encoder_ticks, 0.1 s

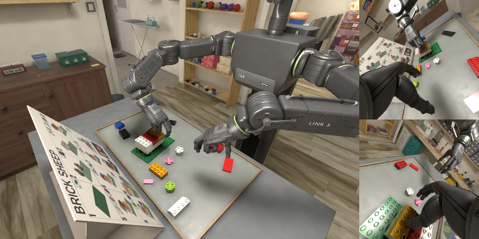R joints 88 25 -93 61 125 -73 -75, 582 -80 96, 0 -1 -100, -23 97 -1, 54, tips 13 6 105, 20 73 105, 5 73 105, -8 34 55, -18 33 50. L joints 90 52 -90 101 96 -54 -10, 540 145 138, 0 0 -100, -54 84 0, 76, tips 13 5 104, 20 -83 106, 6 -84 105, -9 -33 55, -18 -33 50. Torso joints 715. Base. Camera 864 376 535, -52 -62 -59, -77 63 1
3045,2336,984,2742,3473,1221,1196,54,13,6,105,20,73,105,5,73,105,-8,34,55,-18,33,50,3072,2639,1027,3200,3137,1436,1935,76,13,5,104,20,-83,106,6,-84,105,-9,-33,55,-18,-33,50,715,0,0,2048

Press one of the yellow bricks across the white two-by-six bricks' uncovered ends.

3033,2330,975,2739,3474,1239,1189,50,13,9,105,20,70,105,5,70,105,-8,34,55,-18,33,50,3071,2639,1026,3200,3136,1438,1934,76,13,5,104,20,-83,106,6,-84,105,-9,-33,55,-18,-32,50,716,0,0,2048
